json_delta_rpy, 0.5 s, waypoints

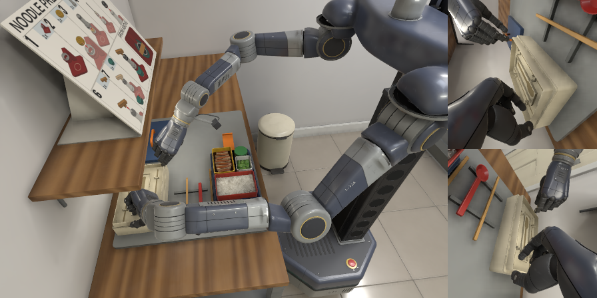R 667 -7 896, 47 -13 -87, 34 94 4, 11, tips 15 28 125, 15 65 126, 7 43 74, -10 40 66, -22 39 59. L 745 198 891, 71 0 -71, 0 100 0, 10, tips 15 -29 124, 15 -65 125, 6 -43 75, -10 -40 66, -21 -39 60. Base. Camera 502 597 1534, -3 -70 -72, -99 10 -5

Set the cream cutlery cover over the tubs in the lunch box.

{"right": {"position": {"x": 76.7, "y": -7.3, "z": -7.8}, "rotation": {"roll": -7.6, "pitch": -14.4, "yaw": 20.6}, "grip": 0.12, "thumb": {"thumb_x": 0.1, "thumb_y": -0.2, "thumb_z": 0.0}, "index": {"index_x": -0.1, "index_y": -0.2, "index_z": 0.0}, "middle": {"middle_x": 0.0, "middle_y": 0.1, "middle_z": 0.2}, "ring": {"ring_x": 0.0, "ring_y": 0.0, "ring_z": 0.1}, "little": {"little_x": 0.5, "little_y": 0.4, "little_z": -0.6}}, "left": {"position": {"x": 0.2, "y": 0.3, "z": -3.1}, "thumb": {"thumb_x": 0.1, "thumb_y": 0.8, "thumb_z": 0.2}, "index": {"index_x": -0.8, "index_y": 0.1, "index_z": 0.0}, "middle": {"middle_x": -0.1, "middle_y": 0.1, "middle_z": 0.1}, "ring": {"ring_x": 0.0, "ring_y": 0.0, "ring_z": -0.2}, "little": {"little_x": 0.1, "little_y": 0.7, "little_z": -0.2}}}
